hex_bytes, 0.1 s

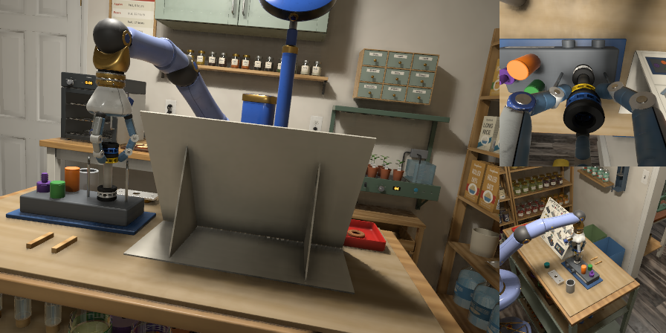R -301 151 769, 0 100 0, 81 0 -58, 35, tips 0 -24 147, 22 13 146, -23 13 147. Base. Camera 313, 2 18 98, 99 -11 0

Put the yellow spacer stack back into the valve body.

7FC803848800800800DB8800800800800800800800800800800800800
